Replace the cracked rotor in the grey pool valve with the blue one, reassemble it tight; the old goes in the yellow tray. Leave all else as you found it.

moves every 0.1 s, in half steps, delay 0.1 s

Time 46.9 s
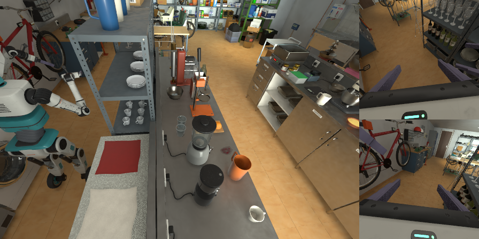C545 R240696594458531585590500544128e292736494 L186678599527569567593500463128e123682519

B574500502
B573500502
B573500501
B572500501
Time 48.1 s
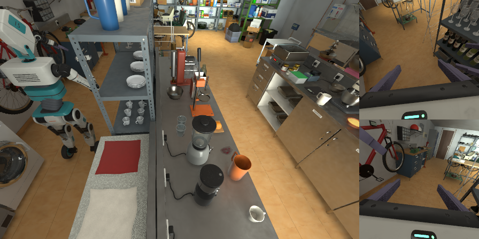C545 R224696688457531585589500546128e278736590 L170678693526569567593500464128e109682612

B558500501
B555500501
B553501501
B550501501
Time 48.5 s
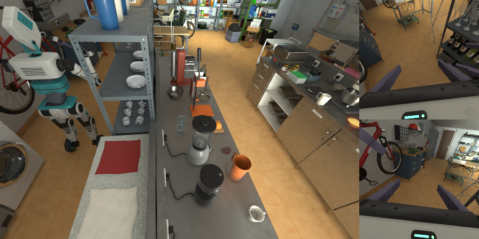C545 R219696714456531585589500546128e274736616 L166678718526569567593500464128e104682638

B547500501
B544500501
B542500501
B539500501
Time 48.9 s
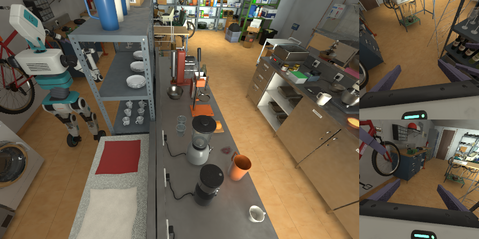C545 R216696734456531584589500546128e270736637 L162678738526569567593500464128e100682658

B535500501
B531500501
B528500500
B525500500
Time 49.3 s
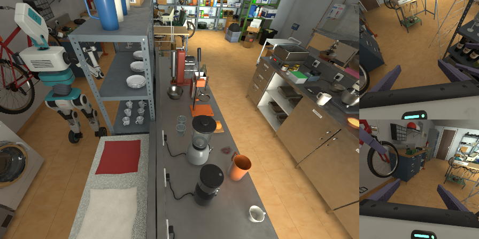C545 R213696750456531584589500546128e267736653 L159678753525569567594500465128e098682674

B521500501
B517500501
B514500500
B511500500
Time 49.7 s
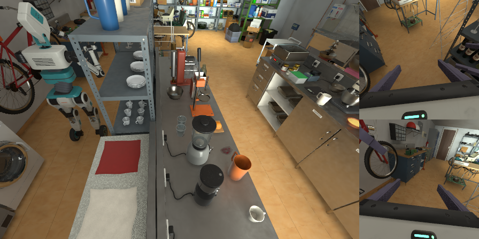C545 R211696758456531584588500547128e265736663 L157678762525569567594500465128e096682684

B507500500
hold
B502500500
B504500500
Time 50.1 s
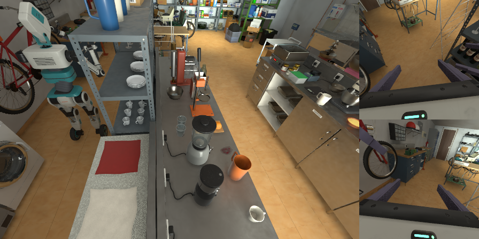C545 R210696761456531584588500547128e265736666 L157678765525569567594500465128e095682687

B508500500
B513500500
B517500500
B521500500
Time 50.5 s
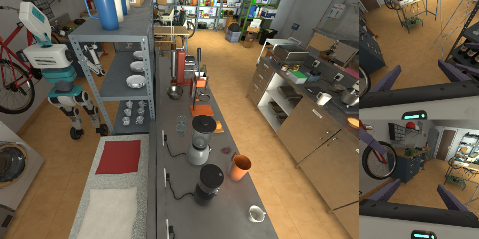C545 R210696765456531584589500547128e264736670 L156678769525569568594500465128e095682690

B524500500
B528500500
B532500500
B535500500
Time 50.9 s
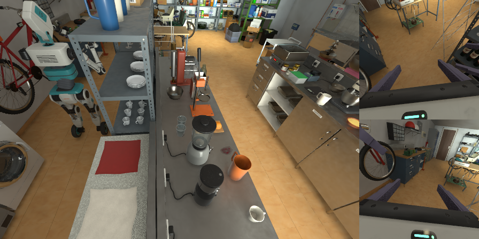C545 R208696776456531584589500547128e263736680 L155678780525569568594500465128e093682701

B538500499
B541500499
B545500500
B548500500
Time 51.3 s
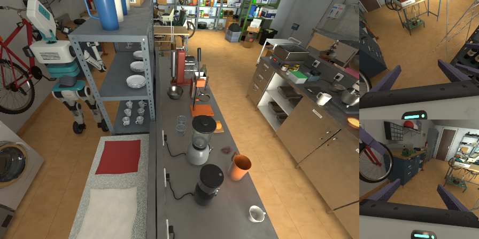C545 R205696794456531584589500546128e260736697 L152678798525569567594500465128e090682718

B550500500
B553500500
B556500500
B559500499
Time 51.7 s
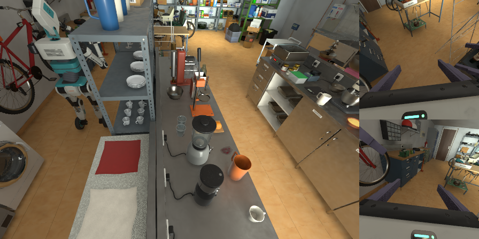C545 R201696816456531584589500546128e256736719 L148678820525569567594500465128e087682740

B561500499
B563500500
B565500500
B566500500
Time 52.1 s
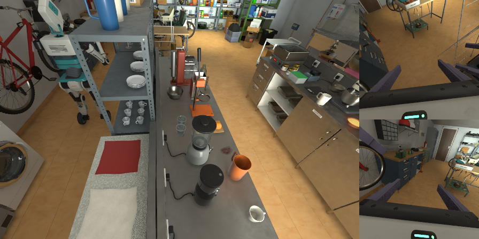C545 R197696844456531584589500546128e252736746 L144678848526569567594500465128e082682767

B568500500
B570500500
B571500499
B572500499
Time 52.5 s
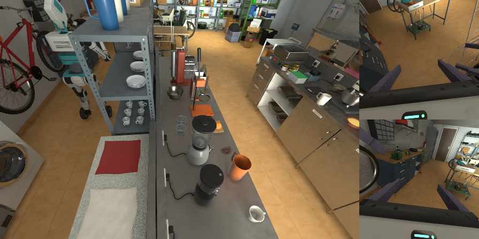C545 R192696875456531584589500546128e247736776 L139678879526569567593500465128e078682797

B572500500
B573500500
B574500499
B574500499
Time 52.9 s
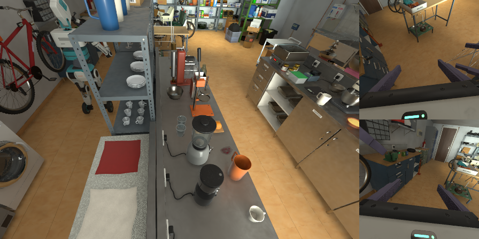C545 R187696907456531585589500546128e242736808 L134678911526569567593500464128e072682829

B573500500
B573500500
B573500500
B573500500
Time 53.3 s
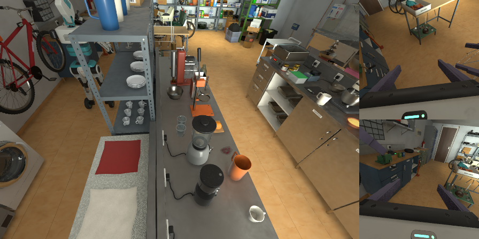C545 R182696939456531585589500546128e237736840 L129678944526569567593500464128e067682862

B572499499
B570499499
B569500500
B568501500
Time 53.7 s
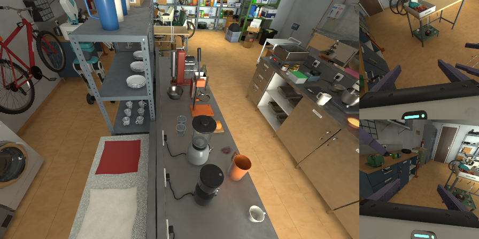C545 R178696971456531585589500546128e232736872 L124678975526569567593500464128e063682894

B566500500
B564500500
B562500499
B560500499
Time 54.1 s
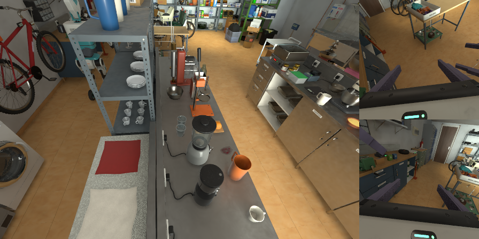C545 R173696999456531585589500546128e227736902 L120678999526569567593500464128e058682924

B558500500
B555500500
B553500500
B550500500
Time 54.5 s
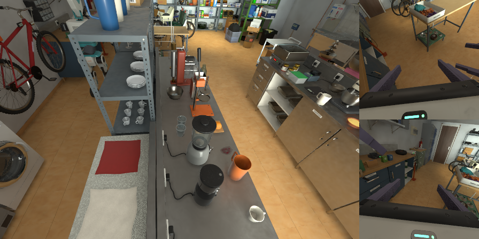C545 R169696999457531585589500546128e223736927 L116678999526569567593500464128e054682950

B547500500
B544500499
B540500499
B537500500
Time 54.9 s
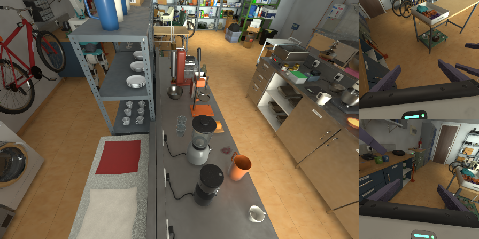C545 R166696999457531585589500546128e220736949 L113678999526569567593500464128e051682971

B534500500
B530500500
B526500500
B523500500
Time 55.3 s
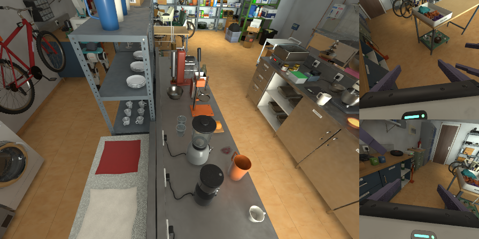C545 R164697999457531585589500546128e218736964 L111678999526569567593500464128e048682986

B519500500
B515500500
B512500500
B508500500
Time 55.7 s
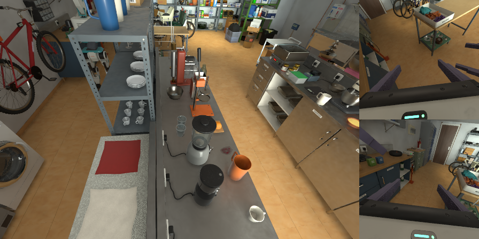C545 R163696999457531585589500546128e216736972 L109678999526569567593500464128e047682995

B504500500
B504500497
B511500488
B523499477
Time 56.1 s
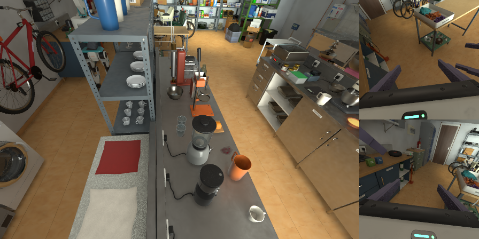C545 R163696999457530585589500545128e216736975 L110678999527569567593500463128e047682998

R502504504 B535499467
L503504505 B544498458
B552498449
R504500501 B558497443
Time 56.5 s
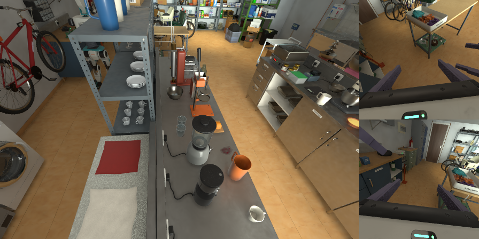C545 R179696999467531589594500535128e219736980 L126678999534569564588500453128e053682999

L503502503 B562497440
B564496438
B563496438
B561496440
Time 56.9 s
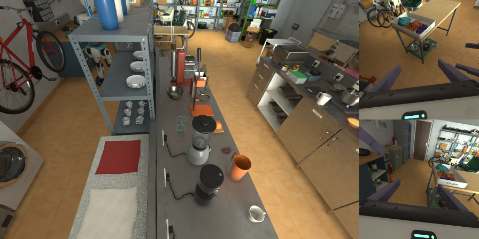C545 R207696999485531594599500516128e227736990 L158678999545569556578500437128e072682999

B556497444
B550498450
B542498458
R498498499 L497498497 B533499468
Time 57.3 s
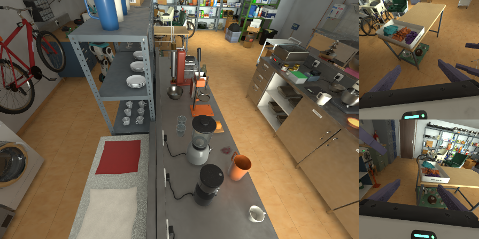C545 R234697999500531595600500500128e236736997 L189678999554570547566500425128e095682999

B522499478
R496498499 L496498499 B511500489
R496498499
hold
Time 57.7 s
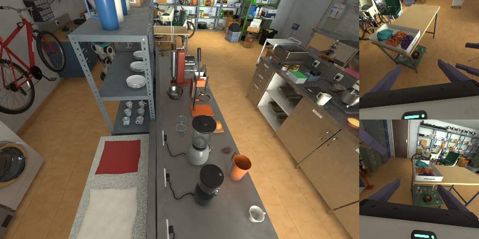C545 R244697999506531595600500494128e241736999 L200678999557570544562500421128e107682999

L497498500
hold
hold
hold
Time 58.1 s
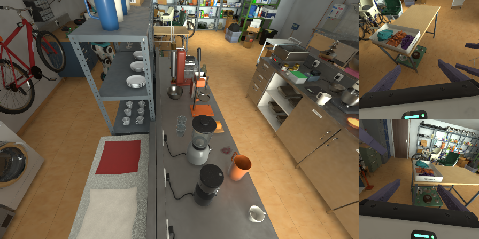C545 R243696999506531595600500494128e240736999 L199678999557569544562500421128e106682999

hold
B503500497
B509500493
B516500488
B522500483
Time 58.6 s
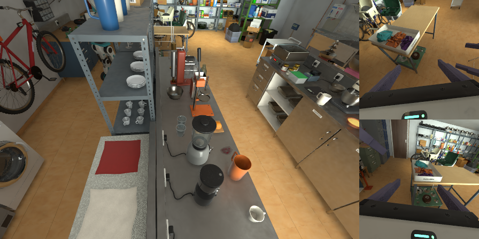C545 R245696999507530595600500492128e241736999 L202678999557569544561500420128e108682999

B527499478
B532499474
R503500500 L503500500 B538499470
B543499466
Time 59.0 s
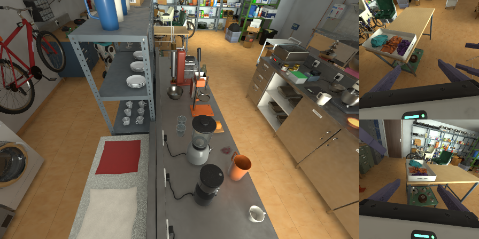C545 R259696999514531594599500485128e246736999 L218678999560569539555500416128e120682999

B548498462
L503502500 B552498458
R503502500 B556498455
B559497452
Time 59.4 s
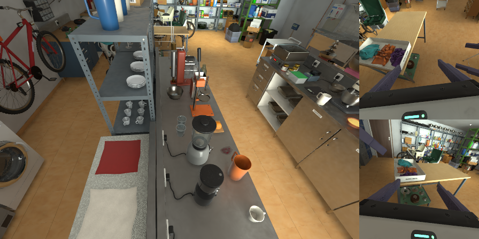C545 R282696999526531592596500473128e255736999 L245678999565569532544500410128e143682999

B562497450
B565497448
B567497446
R500500500 B569496444
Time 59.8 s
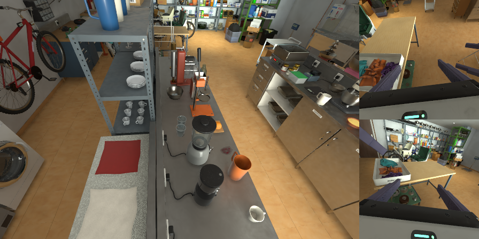C545 R312696999540531586591500458128e268736999 L282678999569569521529500404128e178682999

L501500498 B571496444
B571496443
B571496443
B571496443
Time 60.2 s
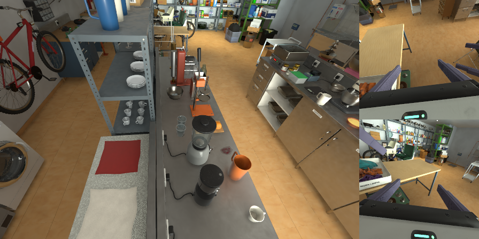C545 R345696999554531578582500443128e284736999 L324678999571569508512500401128e221682999

R501500498 B570497444
B569497445
B567497446
B564496448
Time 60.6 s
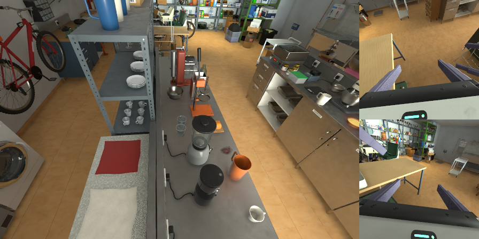C545 R377696999567531567571500429128e300736999 L364678999572569496494500400128e266682999

B562497450
B559497453
B555498456
B551498459
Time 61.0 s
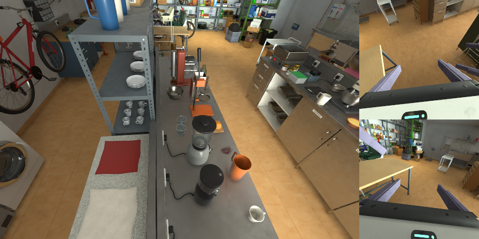C545 R403696999577531556559500419128e315736999 L399678999570570485479500402128e308682999

B546499462
B541499467
R499500502 B537499471
L499498502 B532499475
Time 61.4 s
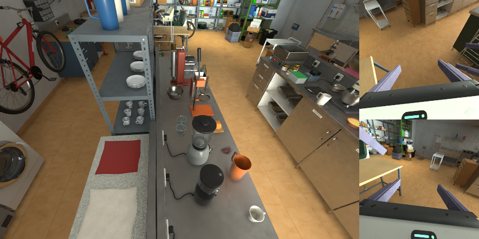C545 R420696999583531547550500413128e326736999 L422678999568570477468500405128e339682999

B526499479
B520500484
R499498502 L496498502 B514500489
B508500493
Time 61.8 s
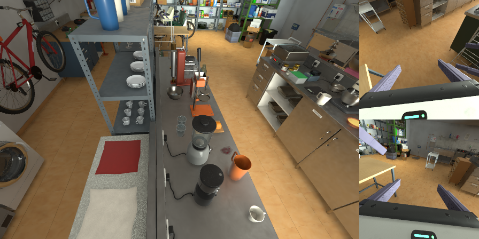C545 R429697999585531542544500410128e332736999 L434678999567569473463500407128e357682999

R499498502
B503500500
B508500501
B514500500
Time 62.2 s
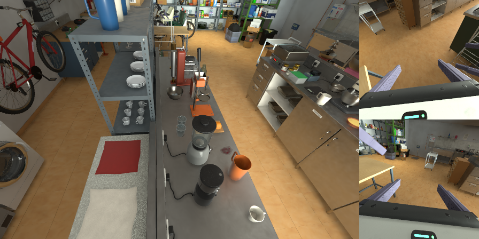C545 R430696999586530542544500410128e334736999 L436678999567569473462500408128e360682999

B519500499
B524500499
B528500500
B533500500
